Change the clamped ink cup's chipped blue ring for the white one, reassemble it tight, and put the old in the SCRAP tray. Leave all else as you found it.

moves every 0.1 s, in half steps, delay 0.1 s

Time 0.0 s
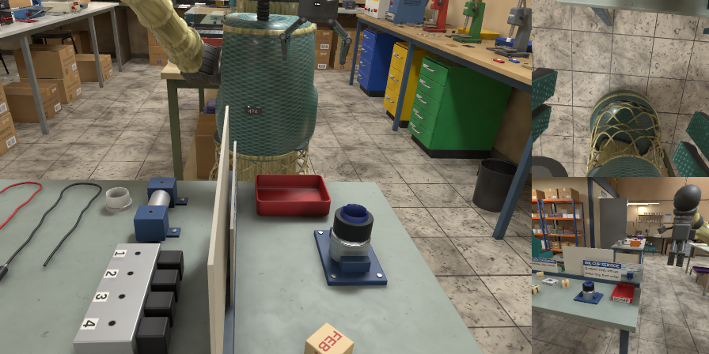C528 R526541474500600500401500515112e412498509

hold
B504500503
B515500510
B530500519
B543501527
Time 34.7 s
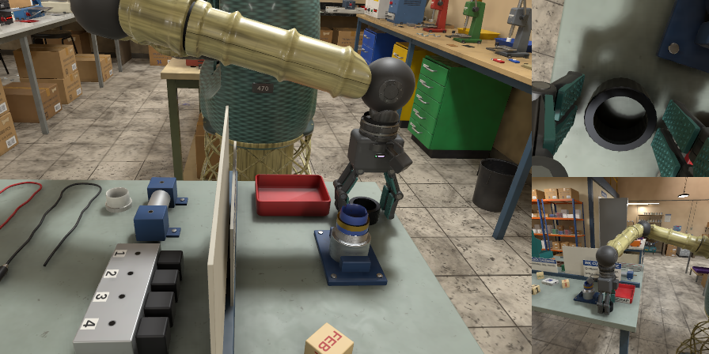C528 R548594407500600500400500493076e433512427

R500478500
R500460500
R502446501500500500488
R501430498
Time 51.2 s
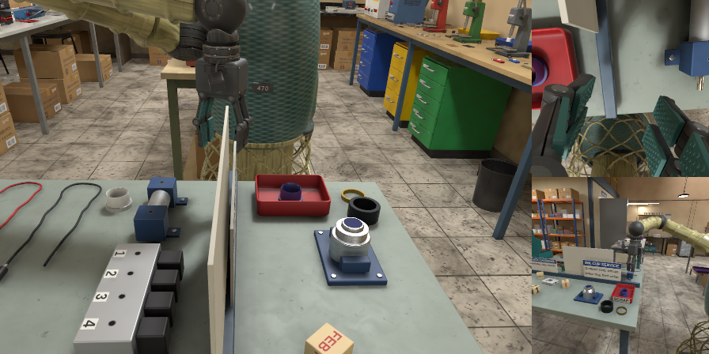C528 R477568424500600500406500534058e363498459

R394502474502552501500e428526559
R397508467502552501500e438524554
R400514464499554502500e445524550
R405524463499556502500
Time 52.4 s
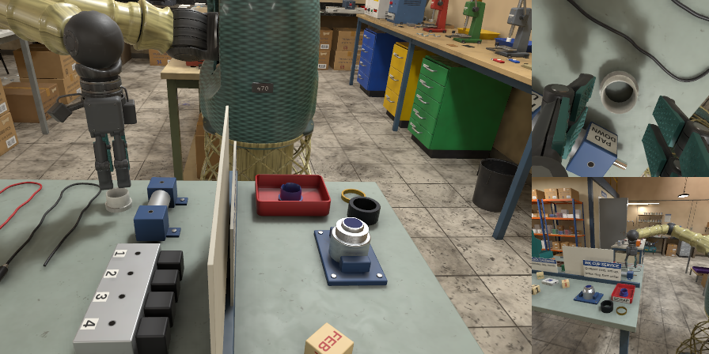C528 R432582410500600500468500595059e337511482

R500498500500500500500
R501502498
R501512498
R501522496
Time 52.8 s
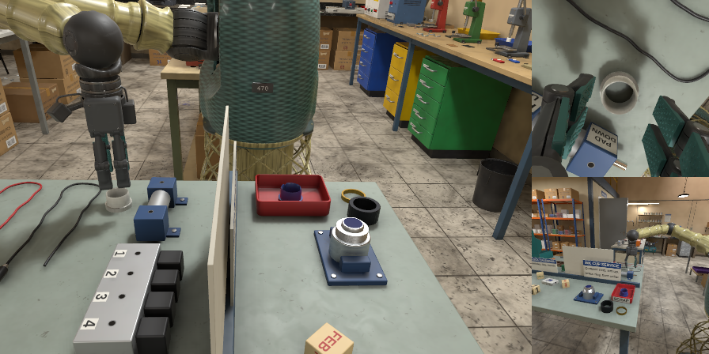C528 R432583410500600500468500595058e337512481

R501532496
R503536499
R501532503
R499522502
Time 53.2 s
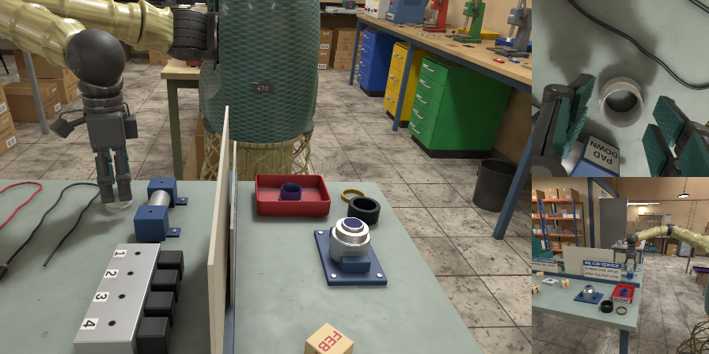C528 R432589409500600500468500595059e337513480

R500514500
R502508501
R502504501
hold
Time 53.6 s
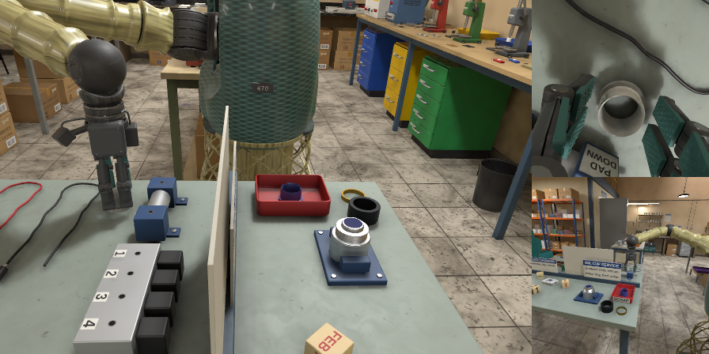C528 R432592409500600500468500595059e337514480

R502498501500500500477
hold
hold
R500500500
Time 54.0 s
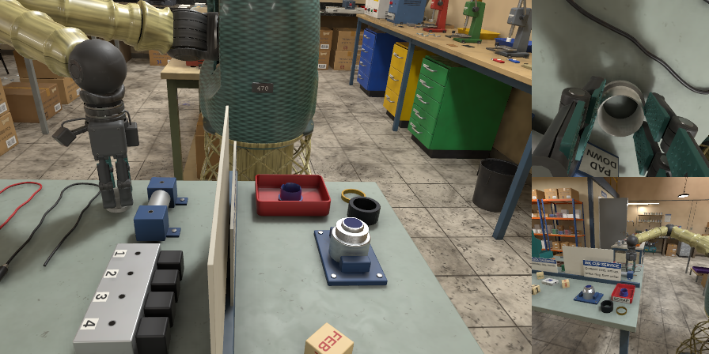C528 R432592409500600500468500595040e337514480

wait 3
R502492501
R502484501
R502472501e496498505
R502462501
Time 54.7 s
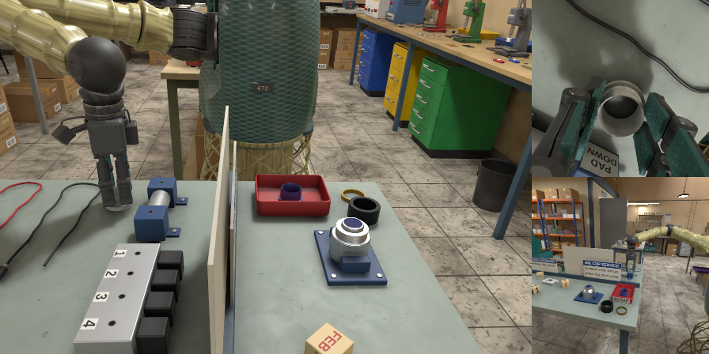C528 R432591409500600500468500595040e337514480

R508442501500496500500
R523424502500490500500
R545418506500480500500
R564420506500472500500
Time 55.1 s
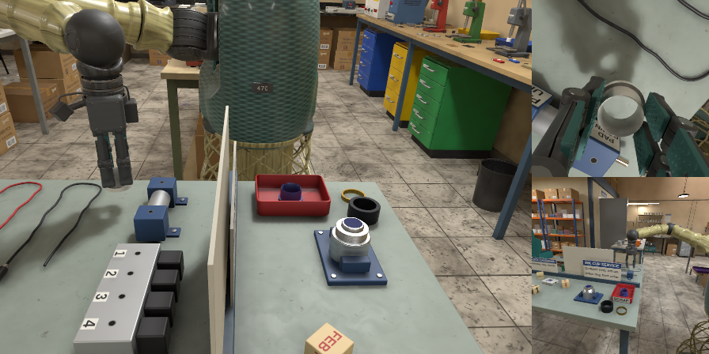C528 R435577410500600500463500593040e339508480

R576428508502464501500
R584436509502460501500e550464456
R589442507500460500500e555468454
R592446506500460500500
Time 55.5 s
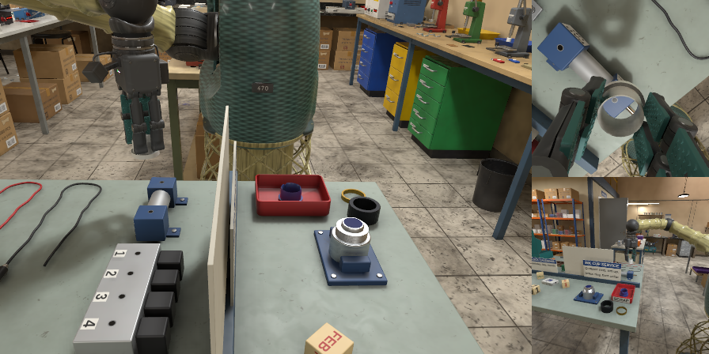C528 R449563411500600500442500581040e347501473

R593448506500462500500
R594452504501466498500
R596456499501470498500
R599464491500472500500
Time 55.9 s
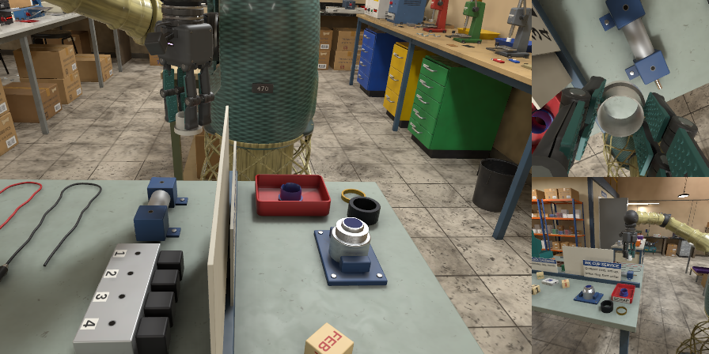C528 R469552412500600500422500562040e361493463

R600476481498472499500
R601488473498474499500e583494447
R596502465501474498500
R593516455501474498500
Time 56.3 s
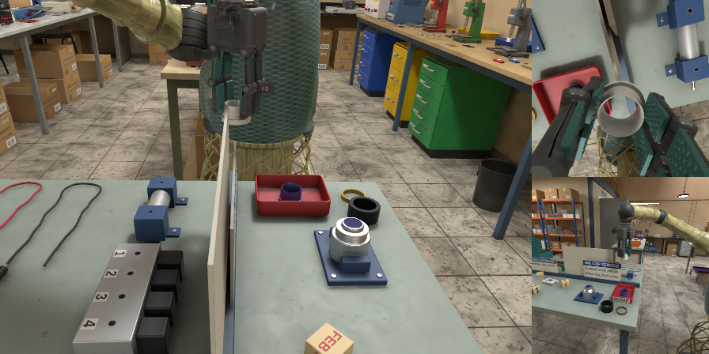C528 R491546409500600500410500544040e379488452

R589526447498474499500
R584532445498474499500
R578538443498474499500
R575542440498474499500
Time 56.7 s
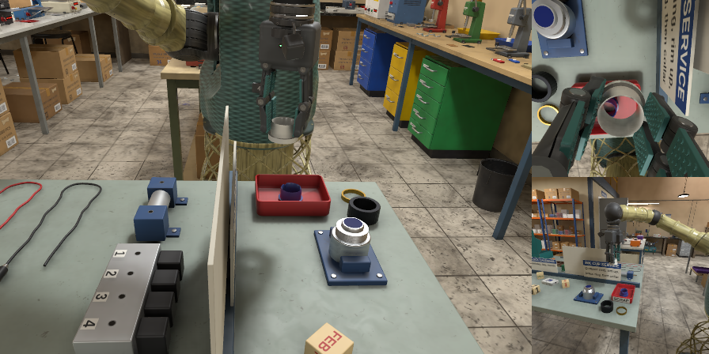C528 R510551398500600501403499526040e398491441

R571546439498474499500
R571550439498474499500
R566554441498476499500
R558556445498478499500
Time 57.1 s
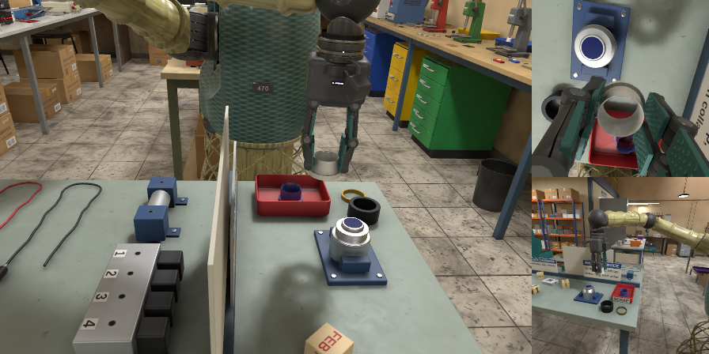C528 R526560385500600501400499506040e417499433

R540550459496484499500
R523540477496490499500
R506522489
hold
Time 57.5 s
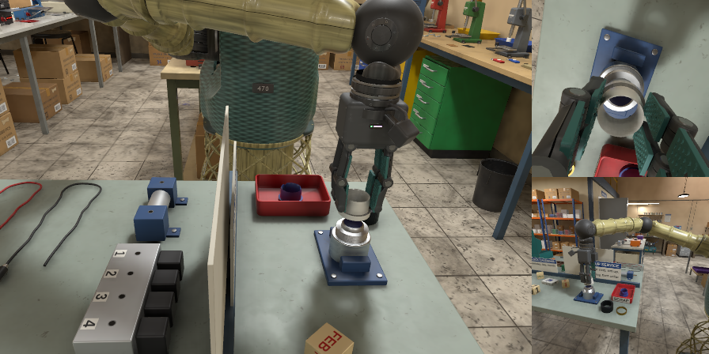C528 R536571377500600500400500493040e428506429

hold
hold
hold
R500502500
R499504502
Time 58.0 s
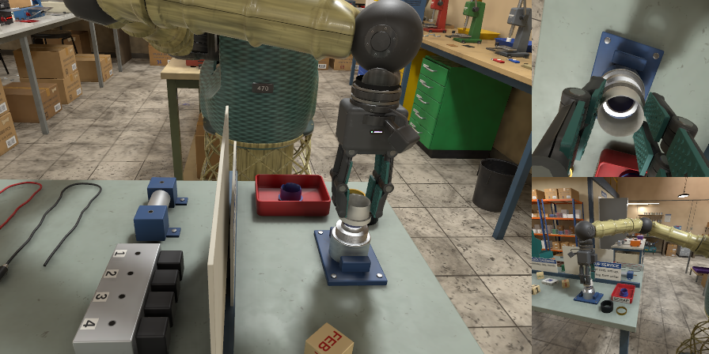C528 R536572376500600500400500493040e428507429

R501508503
R500510500
R500512500
R500510500
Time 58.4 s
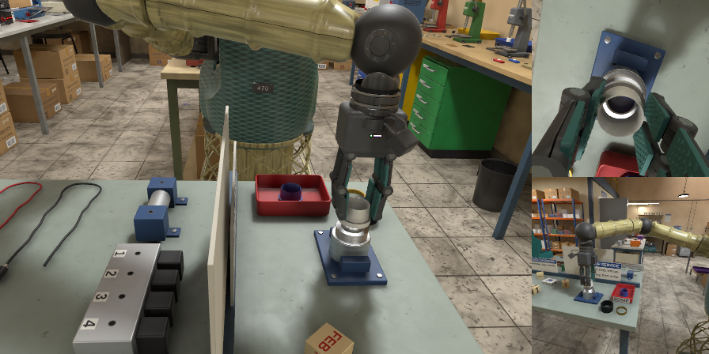C528 R536574376500600500400500493040e428508429

R499510502
R499510502
R500508500
R500506500
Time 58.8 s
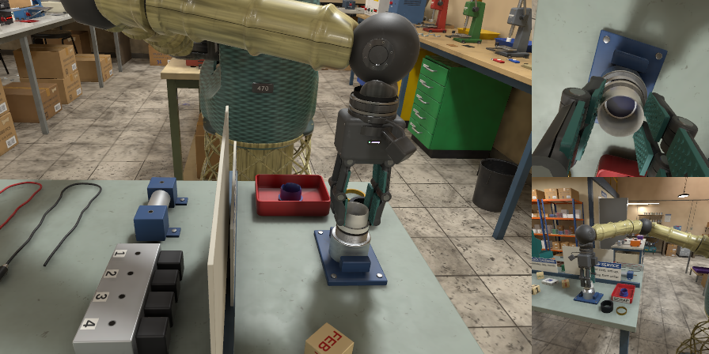C528 R536576376500600500400500493040e428508429

R502506501
R500498500
hold
hold
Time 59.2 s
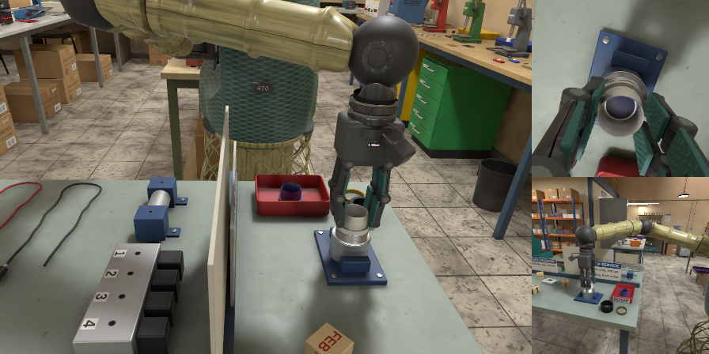C528 R536576376500600500400500493040e428509428

R501500503
hold
hold
R500500500500500500518
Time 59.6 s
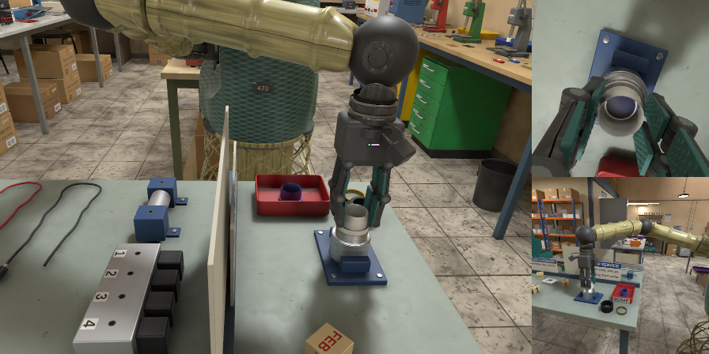C528 R536576376500600500400500493040e428509428

hold
hold
hold
hold
